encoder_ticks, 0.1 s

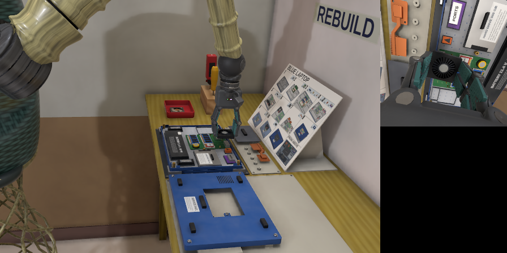R joints 135 14 2 107 -23 -29 -38, 711 -308 77, -1 -1 -100, -76 65 1, 57. Torso joints 690. Camera -239 -1053 607, 66 63 -40, 71 -71 5
3580,2205,2065,3267,1785,1713,1618,57,690

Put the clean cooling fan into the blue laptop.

3566,2168,2101,3252,1797,1710,1633,47,690
